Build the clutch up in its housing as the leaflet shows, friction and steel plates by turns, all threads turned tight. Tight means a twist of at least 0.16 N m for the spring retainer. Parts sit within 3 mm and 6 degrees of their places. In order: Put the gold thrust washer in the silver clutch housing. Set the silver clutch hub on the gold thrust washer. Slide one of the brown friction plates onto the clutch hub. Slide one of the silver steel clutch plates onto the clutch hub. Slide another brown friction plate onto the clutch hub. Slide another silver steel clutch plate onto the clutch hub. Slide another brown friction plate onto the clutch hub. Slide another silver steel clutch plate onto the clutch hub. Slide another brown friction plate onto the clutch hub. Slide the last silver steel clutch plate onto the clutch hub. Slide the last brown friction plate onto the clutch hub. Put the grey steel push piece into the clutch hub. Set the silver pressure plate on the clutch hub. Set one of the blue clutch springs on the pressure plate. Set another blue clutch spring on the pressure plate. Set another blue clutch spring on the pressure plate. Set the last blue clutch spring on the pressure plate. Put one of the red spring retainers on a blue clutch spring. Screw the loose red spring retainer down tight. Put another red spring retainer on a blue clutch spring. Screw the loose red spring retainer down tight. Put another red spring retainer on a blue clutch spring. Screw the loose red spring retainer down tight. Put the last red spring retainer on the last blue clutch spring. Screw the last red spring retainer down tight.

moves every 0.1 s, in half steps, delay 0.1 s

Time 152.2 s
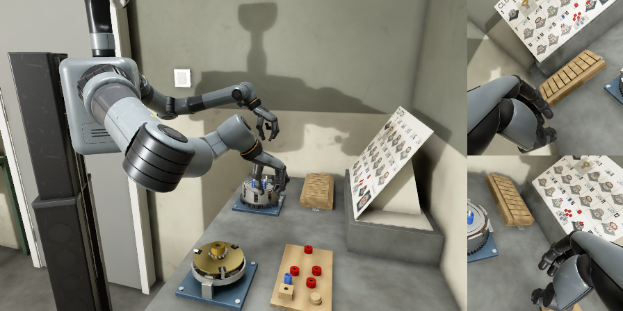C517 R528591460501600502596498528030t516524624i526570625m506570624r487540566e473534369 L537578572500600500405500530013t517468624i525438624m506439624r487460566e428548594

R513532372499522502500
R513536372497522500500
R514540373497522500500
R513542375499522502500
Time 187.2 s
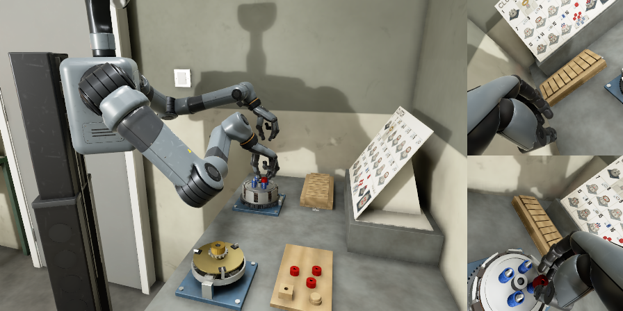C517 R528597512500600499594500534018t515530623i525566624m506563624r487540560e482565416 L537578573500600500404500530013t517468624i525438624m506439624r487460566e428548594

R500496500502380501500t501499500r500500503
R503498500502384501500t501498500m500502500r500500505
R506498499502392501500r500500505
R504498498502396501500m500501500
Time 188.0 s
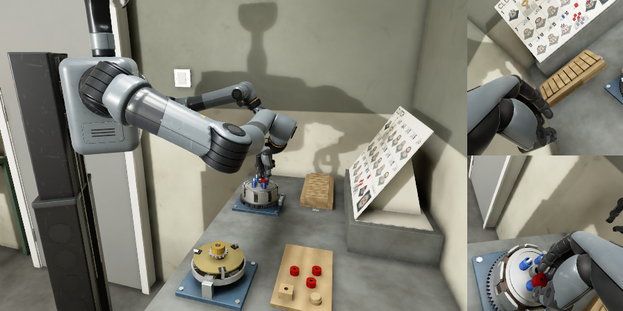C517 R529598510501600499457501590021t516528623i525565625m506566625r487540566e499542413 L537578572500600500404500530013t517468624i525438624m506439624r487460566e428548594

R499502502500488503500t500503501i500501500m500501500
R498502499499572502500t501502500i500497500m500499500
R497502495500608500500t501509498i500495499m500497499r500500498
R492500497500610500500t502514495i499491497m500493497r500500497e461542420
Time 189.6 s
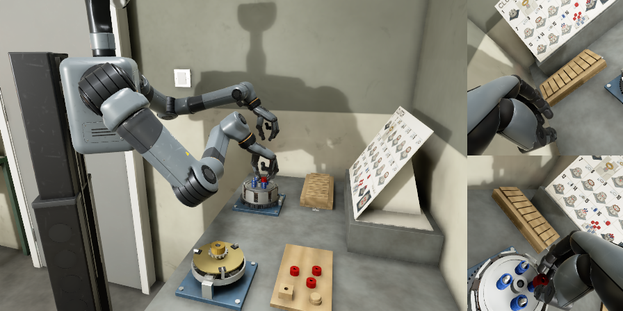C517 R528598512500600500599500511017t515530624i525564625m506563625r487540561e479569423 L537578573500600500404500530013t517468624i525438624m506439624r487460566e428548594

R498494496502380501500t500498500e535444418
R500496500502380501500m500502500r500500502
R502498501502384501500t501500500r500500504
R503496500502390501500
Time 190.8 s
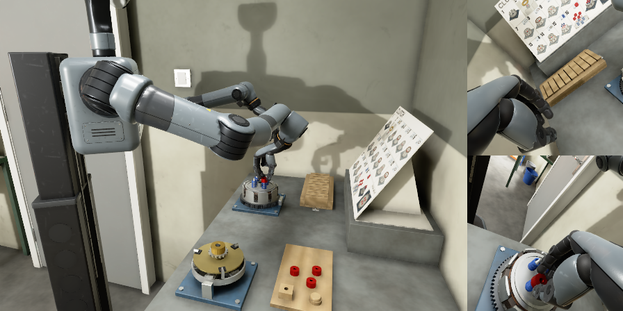C517 R529598511500600501420500560015t517530624i525563626m506560625r487540567e501540427 L537578573500600500404500530013t517468624i525438624m506439624r487460566e428548594

R498500499m500496498
R499500502499508502500t501513495i499492497m500495497r500500497
R499500502500548500500t501513496r500500497
R498500499498592499500t501511497i500494498m500496498r500500497
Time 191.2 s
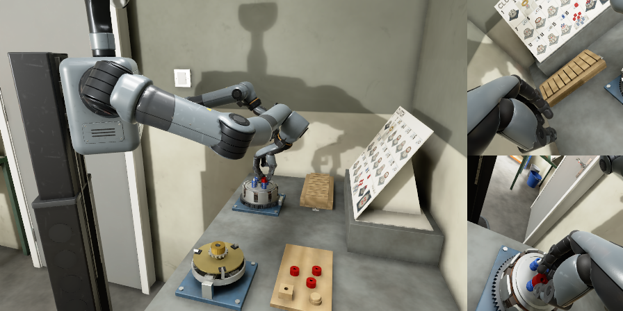C517 R529599511500600500423500564013t516532623i525562625m506560623r487540563e500541424 L537578572500600500404500530013t517468624i525438624m506439624r487460566e428548594

R497500498500610500500t502512497i500494498r500500497
R497500498503608500500t502513496i499493498r500500497
R497500500503604500500i499492498m500495498
R498500503501600498500m500494498r500501498e463542460
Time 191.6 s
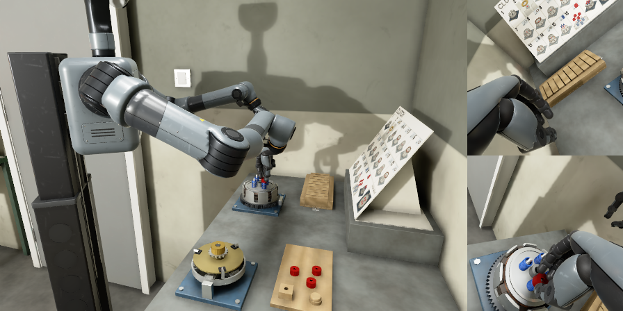C517 R528599510500600499481501598013t516532623i525563625m506561624r487540560e496545409 L537578572500600500405500530013t517468624i525438624m506439624r487460566e428548594

R498500503501604498500r500501498
R496500502501610498500
R498500503501616498500
R499500504501620498500r500501499
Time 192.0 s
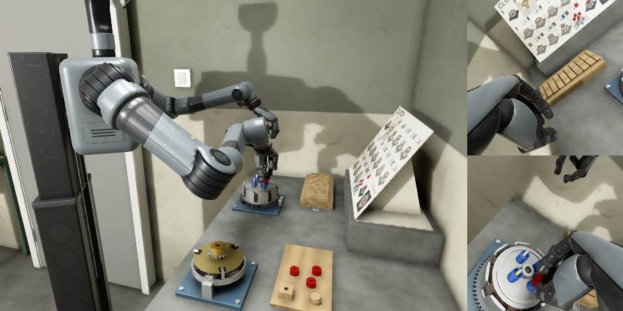C517 R528598511500600499555501583013t516532623i525563625m506561624r487541557e488556405 L537578572500600500405500530013t517468624i525438624m506439624r487460566e428548594

R499500504500622500500t502508498i500495499m500497499
R499500504498622499500t500501500i500499500m500499500r500500501
R498498503498584499500t500499500i500501500m500501500r500499501
R498494503498492499500t500499500i500502500m500502500e507494495
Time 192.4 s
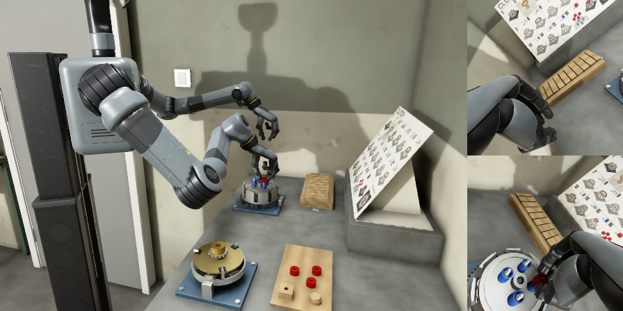C517 R528598511499600501600501508014t516531623i525563625m506561624r487542557e480568423 L537578572500600500404500530013t517468624i525438624m506439624r487460566e428548594

R500494500498416499500t501498500i500502500m500502500e525472423
R499492494498384499500i500502500
R499494494500378500500t500499500
R500496497500380500500t500499500m500501500r500499504
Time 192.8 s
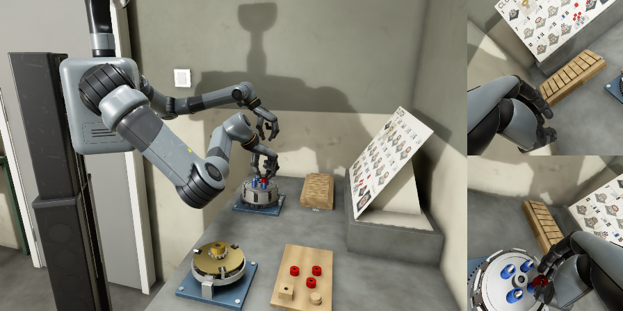C517 R528597511500600500589500547019t516530623i525565625m506564624r487541557e483564413 L537578572500600500404500530013t517468624i525438624m506439624r487460566e428548594

R503498500500382500500m500502500r500499505
R503498500502388501500t501499500r500499506
R504498498500394503500r500500505
R504500498500396503500t501499500r500500504
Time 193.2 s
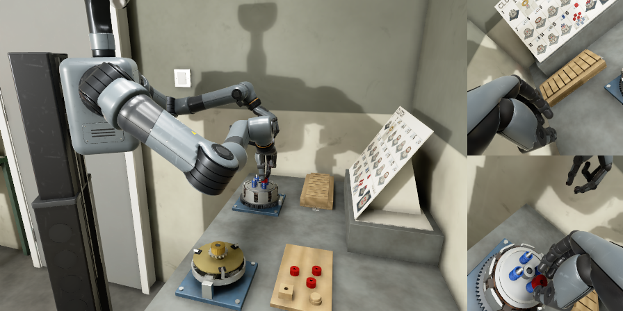C517 R528597511501600499521501598021t516529623i525566625m506566624r487540562e492550404 L537578572500600500404500530013t517468624i525438624m506439624r487460566e428548594

R504502501500394503500i500497499m500499500r500500503
R503504502502390501500t500503500i499494499m500495500
R500504503500386503500
R499504502500450503500i500501500m500496500
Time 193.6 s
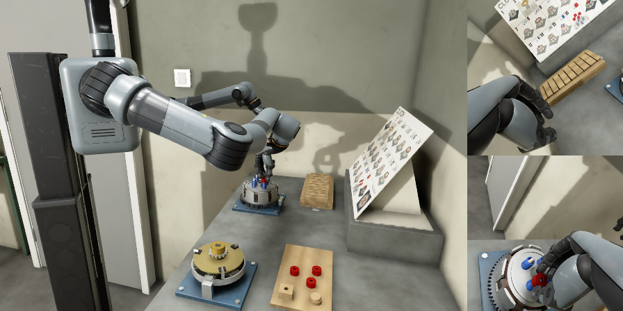C517 R529598511501600500437500578018t517529623i525564625m506563625r487540567e501540422 L537578572500600500404500530013t517468624i525438624m506439624r487460566e428548594

R498502499499546502500t500499501i500499500m500499500
R497502495500600500500t500505499i500497499m500498499r500500499
R494500495500610500500t501511497i499493498m500496498r500500497e467530413
R496500499500610500500t502515496i499492498m500493497e456548437
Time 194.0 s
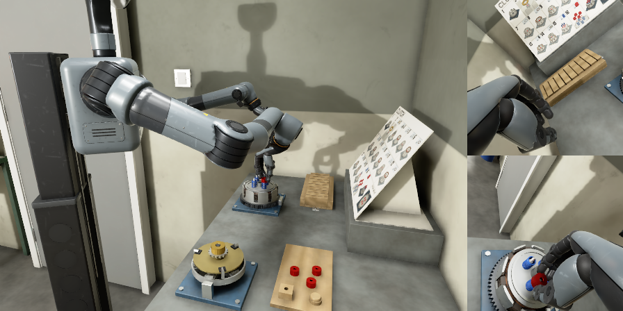C517 R529599511500600499466501594016t516530623i525563625m506562625r487540566e497544409 L537578572500600500404500530013t517468624i525438624m506439624r487460566e428548594

R496502505502608501500m500491496r500500497
R498502503503608500500i499492498m500490496r500500497
R498502503501612498500r500500497e450572511
R498502503500618500500r500500497
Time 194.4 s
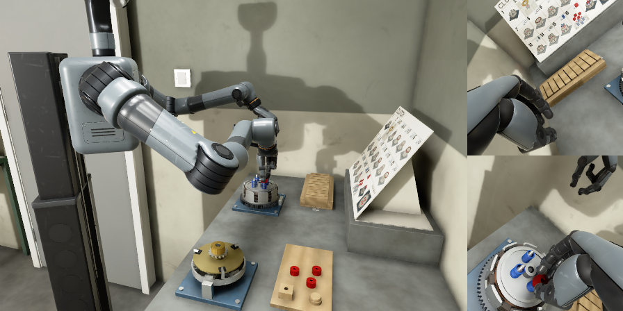C517 R528598511499600500535501594013t516532623i525562625m506561624r487540563e489553404 L537578572500600500405500530013t517468624i525438624m506439624r487460566e428547594

R498502503498620499500r500500497
R499502504498622499500t502508498i500496499m500494498r500500499
R499502504498622499500t500502500i500499500m500499500r500500501
R498500503498592499500t500499500i500501500m500501500r500500502
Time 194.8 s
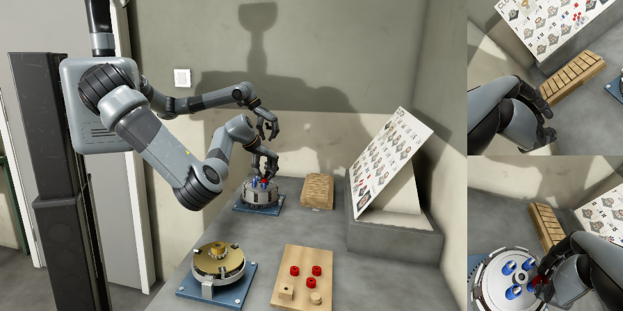C517 R528598511499600500594501533013t516532623i525561625m506561624r487540559e480567417 L537578572500600500405500530013t517468624i525438624m506439624r487460566e428548594

R497496500498502499500t501499500i500502500m500501500e503498502
R498494499498422499500t501498500i500502500m500501499e523478426
R499494494498386499500t500498500i500503500m500501499
R499494494500380500500
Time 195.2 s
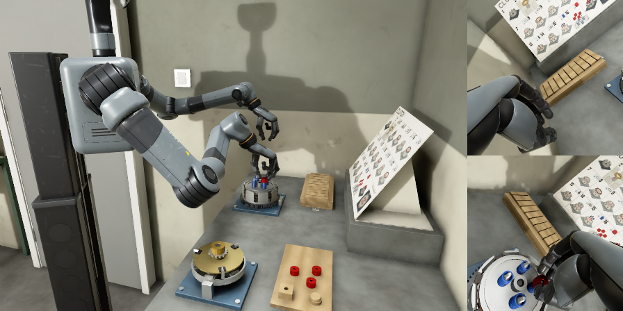C517 R528597512500600500594500534017t516530623i525563625m506564625r487540561e482566414 L537578572500600500404500530013t517468624i525438624m506439624r487460566e428548594

R500496497500380500500t500499500i500502500m500502500r500500502
R502496501502382501500t501499500r500500503
R504498501500388503500t501499500r500500504
R504498498500394503500r500500503
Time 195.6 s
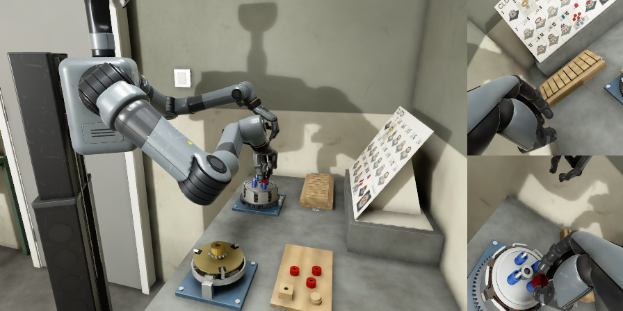C517 R528597511501600499542501591020t516529623i525566625m506566624r487540563e488556405 L537578572500600500404500530013t517468624i525438624m506439624r487460566e428548594

R504500498502396501500r500500502
R503500500502396501500i500499500
R502502501500392503500t500504500i499495500m500495500r500500501
R502506504500384503500
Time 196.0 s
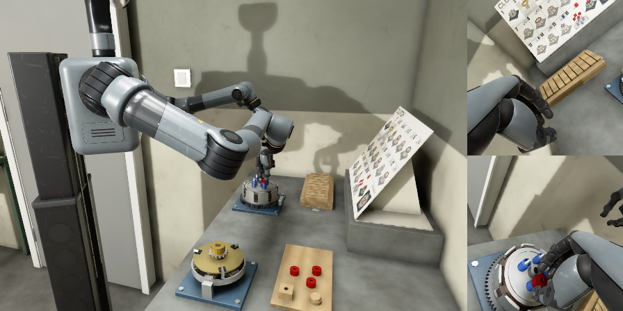C517 R528598510501600500467501594021t517528623i525566625m506566624r487540566e497544411 L537578572500600500404500530013t517468624i525438624m506439624r487460566e428548594

R499506504500440503500t500504500i500499500m500495500
R497504500499536502500t501500500i500497499m500500499
R498502496497596500500t501507498i500495499m500499499r500500499
R495502496500608500500t501513496i499492498m500496498r500500497
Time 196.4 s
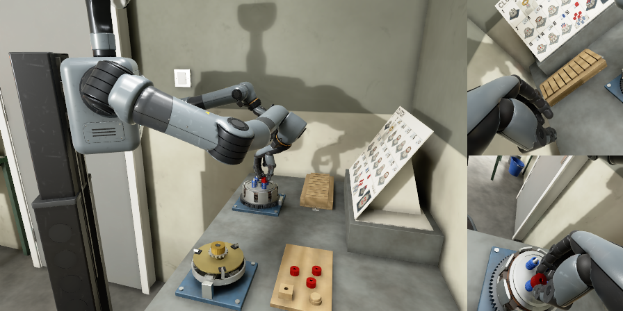C517 R529598511501600500437500578016t517530624i525564625m506561624r487540567e500542420 L537578573500600500404500530013t517468624i525438624m506439624r487460566e428548594

R496500499502606501500t502515495i499491497m500493497
R498502503502602501500t502514496m500491497r500500497
R499502504500602500500r500500497e457552476
R499506502500610500500t501504499i500496499m500496499r500500497
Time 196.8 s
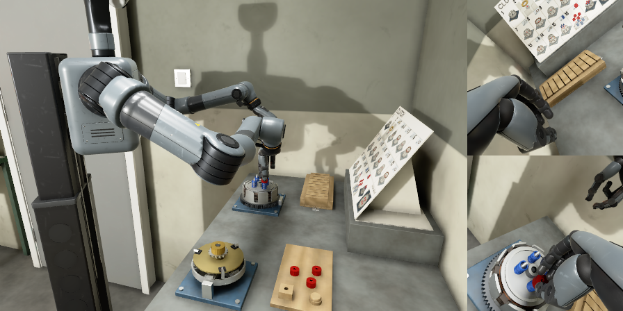C517 R528598511500600500510500599008t516536622i525560624m506561624r487540564e493548405 L537578572500600500405500530013t517468624i525438624m506439624r487460566e428548594

R497508500500618500500t502503499r500500497
R497508500500620500500t502505499i500498500
R499508502500622500500m500496498r500501498
R500508503498624499500t502502500i500499500m500498499r500501500
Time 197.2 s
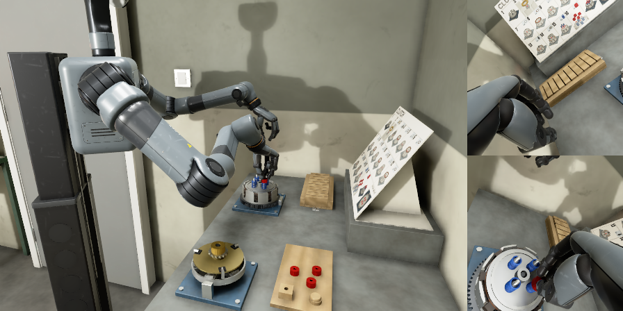C517 R528597511500600501586500550004t516538621i524557623m506561624r487540560e482565415 L537578572500600500404500530013t517468624i525438624m506439624r487460566e428547594

R499506502497612500500t502497501i500503501m500500499r500500504e478530605
R497504500497534500500t502488502i501511501m500507500r500499506
R498502499497442500500t501486502i501512501m500507500r500500506
R499498494500394500500t500486502i501511501m500507501r500500504e525466405
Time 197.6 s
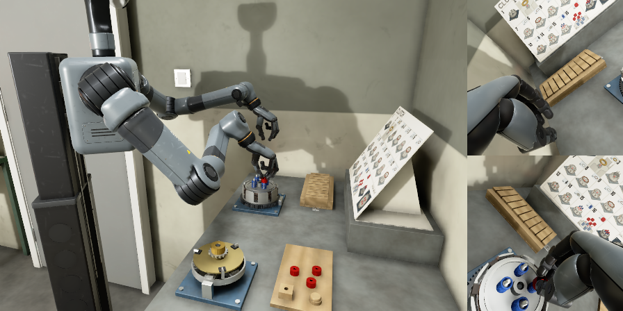C517 R528597512500600500600500500010t517535622i525560624m506563624r487540563e480569425 L537578573500600500404500530013t517468624i525438624m506439624r487460566e428548594

R501492493500384500500t500495500i500504500
R501494496500380500500t500499500m500501500
R500498500500382500500i500499500
R503498500502388501500t500501500m500499500
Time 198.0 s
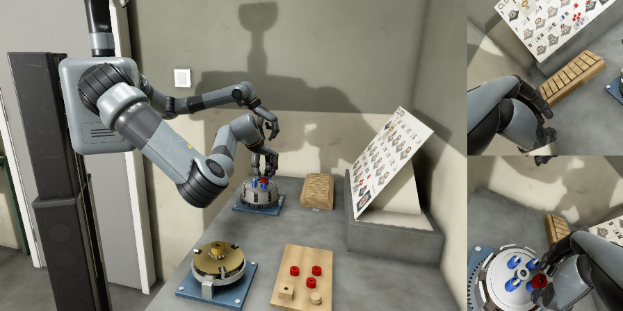C517 R528597511500600499567501574029t517524624i526569624m506569625r487540567e486559407 L537578572500600500405500530013t517468624i525438624m506439624r487460566e428548594

R506498499500394503500
R506496499500398503500
R503496500502398501500
R502498501502394501500
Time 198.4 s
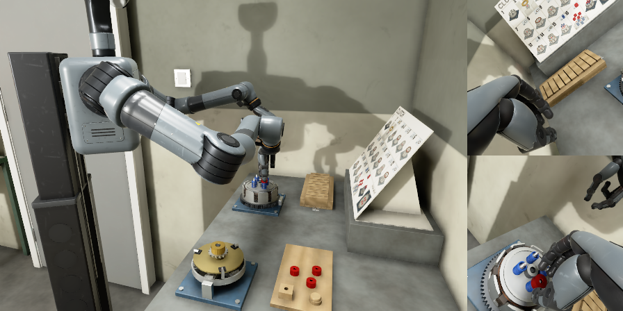C517 R528597510501600499493501600027t517525624i526569625m506569625r487540567e495545406 L537578572500600500404500530013t517468624i525438624m506439624r487460566e428548594

R502502504500388503500
R500506503499400504500
R499510504500442503500
R498512503t500504500i500495500m500496500
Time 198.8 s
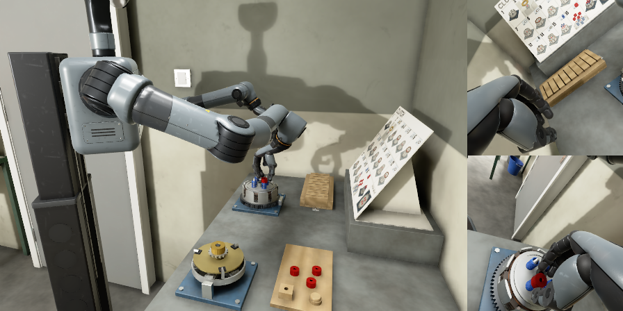C517 R529598511500600501426500567027t517525624i526569625m506569625r487540567e501540424 L537578572500600500404500530013t517468624i525438624m506439624r487460566e428548594

Rt500505500m500495500
R498502499i500495500m500495500
Rt500504500i500495500m500495500
Rt500499500i500498500m500499500
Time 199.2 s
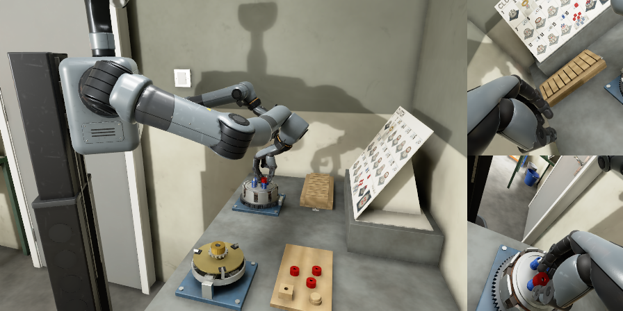C517 R529600511500600501421499561019t517529624i525564625m506564625r487540567e501540427 L537578572500600500404500530013t517468624i525438624m506439624r487460566e428548594

Rt500505499i500497499m500498499r500500499
Rt501511497i500495498m500496498r500500497
Rt502520494i499492497m500493497
Rt503528489i499486495m500489495r500500497
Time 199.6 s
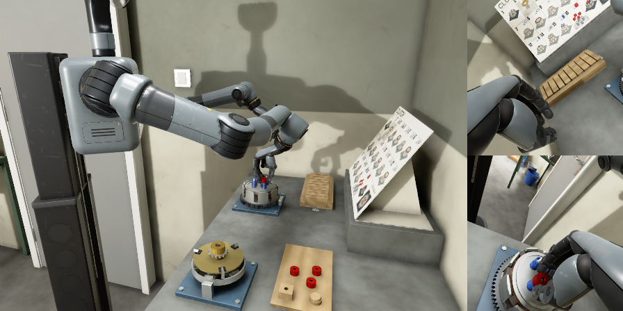C517 R529600511500600500421500561016t517530624i525563625m506561624r487540566e501540427 L537578572500600500404500530013t517468624i525438624m506439624r487460566e428548594

R500500500500508500500t503523491i499488496m500491496r500500497
R498500499498530499500t503519493i499489496m500492496r500500497
R498498499500548500500r500500497
R498498499500556500500r500500497
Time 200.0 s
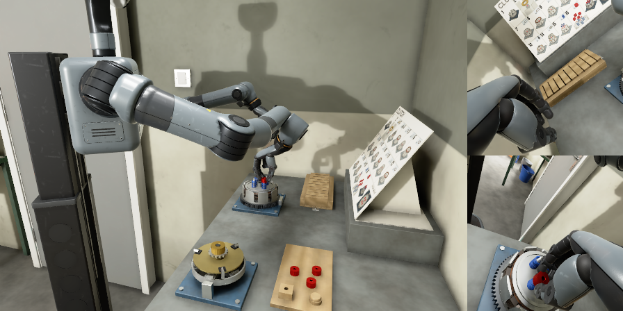C517 R529600511500600500427500568013t515532623i525563624m506561624r487540562e501541424 L537578572500600500405500530013t517468624i525438624m506439624r487460566e428548594

R500500500500558500500t505520493i499490497
R500500500500556500500t506521492r500501498
R499498502501556498500t506520493r500501498
R499500502501556498500
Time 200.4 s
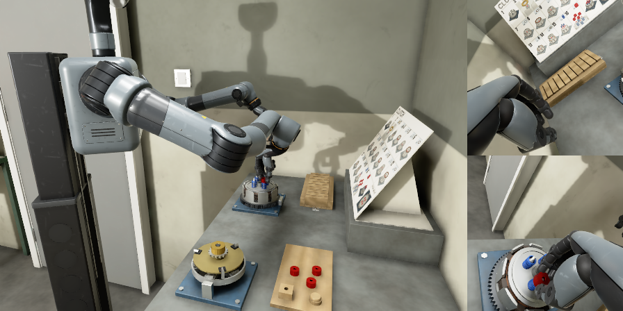C517 R529600511500600499466500594013t515532623i525562624m506561624r487541558e497544411 L537578572500600500405500530013t517468624i525438624m506439624r487460566e428548594

R498500499502556501500r500501499
R498500499502556501500t506521492i499489496
R499500502500556500500t506519494i499490497r500501499
R499498502500558500500t507521492i499489496r500501499
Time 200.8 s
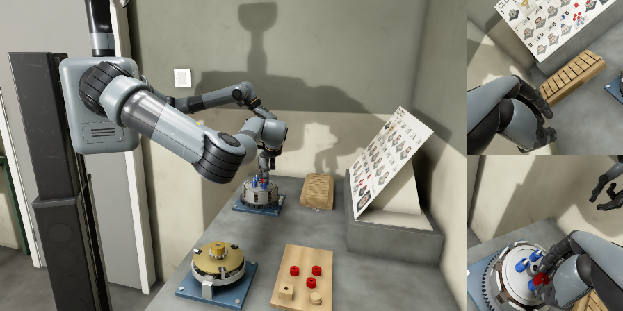C517 R528600511500600500502500600013t515532623i525562624m506561623r487542557e494547405 L537578572500600500405500530013t517468624i525438624m506439624r487460566e428548594

R499498502500558500500t507524491i499488496m500490496
R499500502500556500500t507527489i499487495m500488495
R500500500500556500500t507528488i499486495m500487494
R499500502498558499500
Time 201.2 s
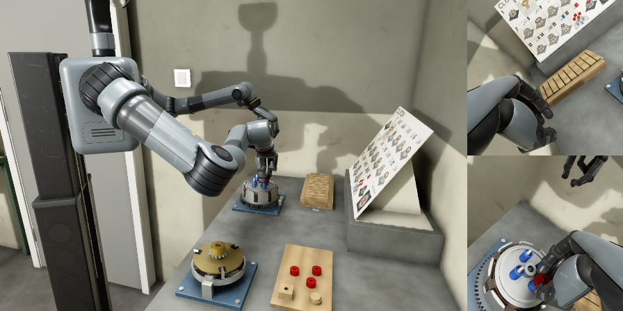C517 R528600511500600500543500590013t515532623i525561624m506561624r486543556e489553403 L537578572500600500404500530013t517468624i525438624m506439624r487460566e428548594

R499500502498558499500
R500498500500558500500
R500498500500556500500
R500498500500556500500
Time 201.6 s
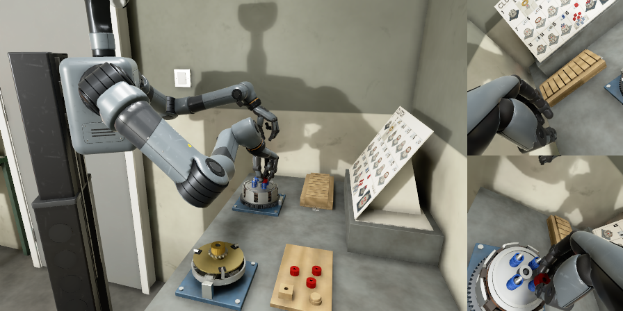C517 R528600511500600501576500565012t515532622i525561624m506562624r486543556e484561408 L537578572500600500404500530013t517468624i525438624m506439624r487460566e428548594

R500498500499548502500
R500498500499528502500t509528488i499487495
hold
hold
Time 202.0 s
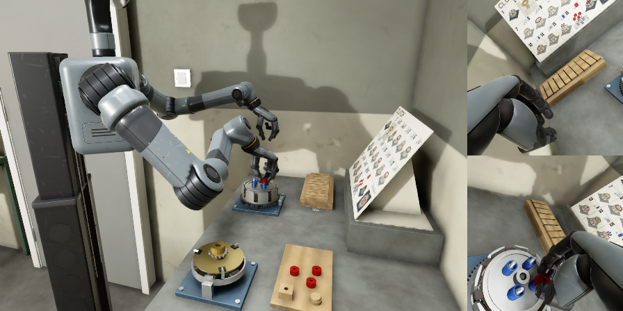C517 R528600511500600500593500537012t515532622i525561624m506562624r486543556e482566415 L537578572500600500404500530013t517468624i525438624m506439624r487460566e428548594

hold
hold
hold
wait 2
R500496500500520500500e502502514
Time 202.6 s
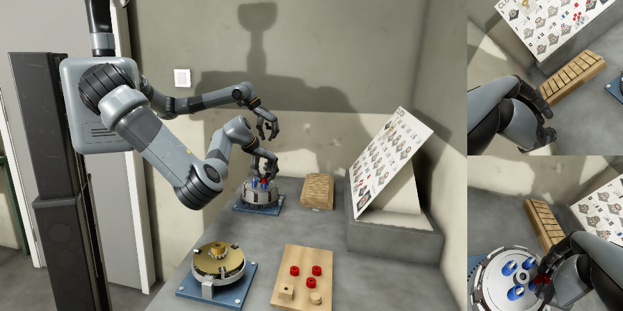C517 R528600511500600500593500537012t516532623i525561624m506562624r486543556e482566415 L537578572500600500404500530013t517468624i525438624m506439624r487460566e428548594

R500496500500538500500
R500496500500546500500
R500496500500546500500t509528488m500486493
R500496500498546499500
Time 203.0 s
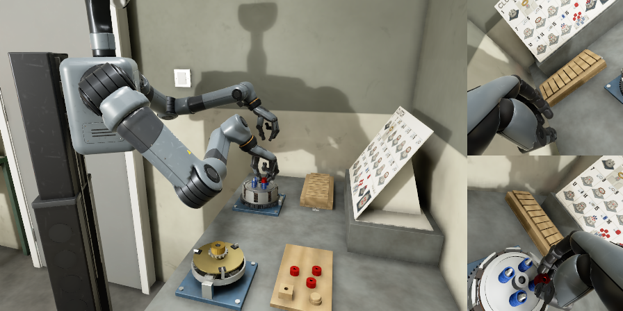C517 R528600511500600500599500512012t516532623i525561624m506562624r486543556e481567420 L537578572500600500404500530013t517468624i525438624m506439624r487460566e428548594

R500496500498542499500
R498496499500528500500
hold
R498500499500500500500
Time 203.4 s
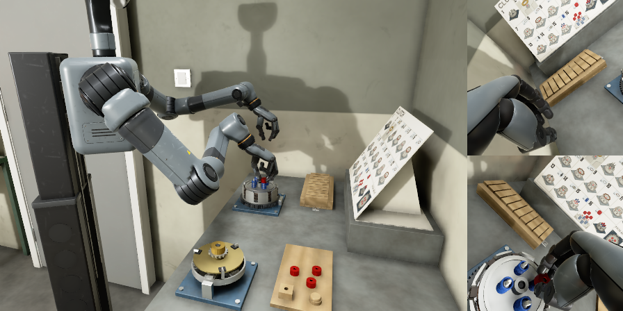C517 R528599512500600500599500487012t517533623i525561624m506562624r486543556e479569428 L537578573500600500404500530013t517468624i525438624m506439624r487460566e428548594

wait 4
Rt507524491i499488496m500487494
Rt503511496i500495498m500494497
Rt500499500i500501500m500501500
hold
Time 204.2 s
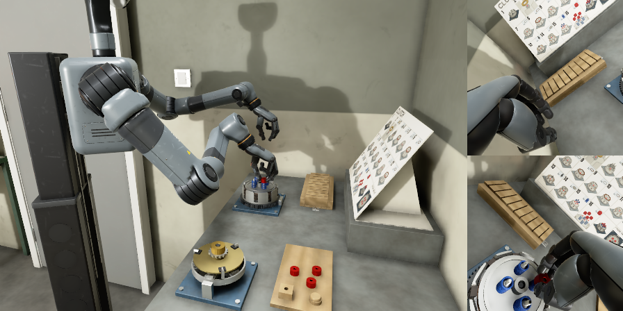C517 R528600511500600500599500489013t517532623i525561624m506562624r486543556e479569428 L537578572500600500404500530013t517468624i525438624m506439624r487460566e428548594

R500498497t501498500i500501500m500501500
Rt501498500i500502500m500502500
Ri500502500
hold
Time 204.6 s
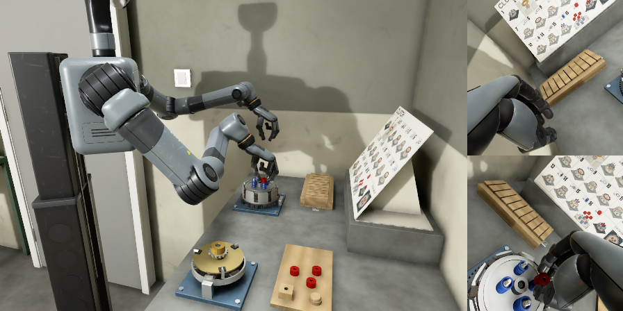C517 R528599511500600500599500488018t517530623i525564624m506564624r486543556e479569428 L537578572500600500404500530013t517468624i525438624m506439624r487460566e428548594

hold
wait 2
R500490500
R500480500t500498500i500501499m500501500
R500464487500494500500t500494500i501506499m500505500r500499504
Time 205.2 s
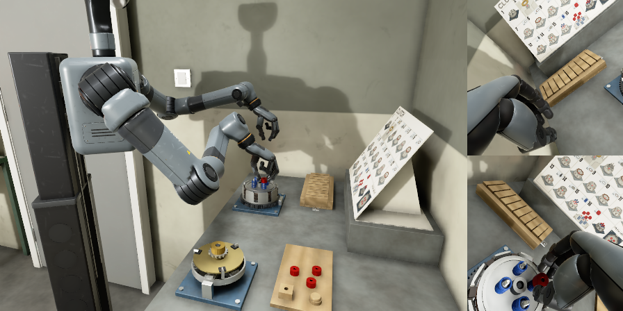C517 R528598511500600500599500488020t517529623i525565624m506566624r486543556e479569428 L537578572500600500405500530013t517468624i525438624m506439624r487460566e428548594

R502454468500488500500i501505500r500497506
R507462434500476500500t500496501i500504501r500497507
R513478398500464500500t500498501r500499506e490490377
R514488376500456500500r500500504e476480350
